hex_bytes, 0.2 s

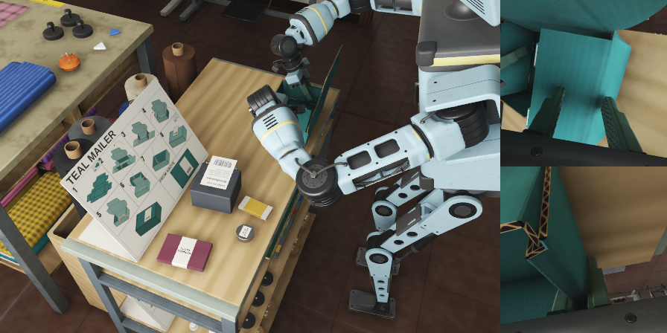R 212 1031 1244, 49 85 -20, 37 1 93, 9. L 107 975 1049, 34 81 48, -31 58 -75, 45. Base. Camera 1895, 0 75 66, 100 0 0

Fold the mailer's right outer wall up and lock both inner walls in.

800800800800800800FFF800800800800800800966800800800
